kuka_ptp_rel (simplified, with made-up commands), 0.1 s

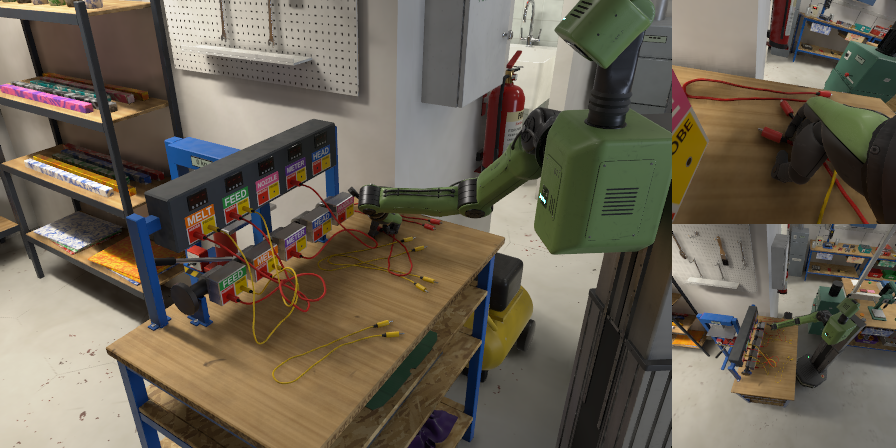R joints 14 39 71 -102 138, 393 -582 -2, 20 -27 -94, -83 -55 -2, 13, tips 17 27 106, 17 67 107, 6 44 73, -10 41 65. Torso joints 793. Base. Camera 537 942 855, 0 -88 -47, -100 2 -3

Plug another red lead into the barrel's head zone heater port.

PTP_REL {A1 0.05, A2 0.05, A3 -0.19, A4 0.15, A5 -0.05}
GRIP(13.6)
SET_middle({middle_x 0.0, middle_y -0.1, middle_z 0.9})
